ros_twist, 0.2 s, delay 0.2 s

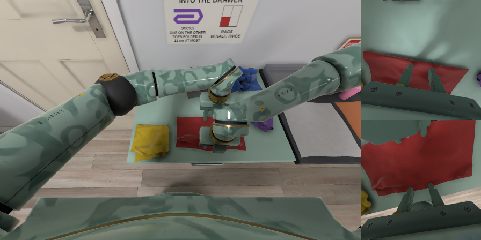R 334 -115 792, 7 0 -100, -6 -100 0, 38. L 453 -127 792, -8 -1 -100, -6 -100 2, 39. Base. Head 0 60. Camera 169 0 1271, 50 0 -87, 0 -100 0

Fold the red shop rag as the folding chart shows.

right_twist: {linear: {x: 0.002, y: -0.003, z: -0.038}, angular: {x: 0.00, y: 0.00, z: 0.00}}
right_gripper: {position: 0.038}
left_twist: {linear: {x: 0.001, y: 0.010, z: -0.031}, angular: {x: 0.00, y: 0.00, z: 0.00}}
left_gripper: {position: 0.039}
cmd_vel: {linear: {x: 0.000, y: 0.000}, angular: {z: 0.00}}
head: {pan: 0.00, tilt: 0.00}
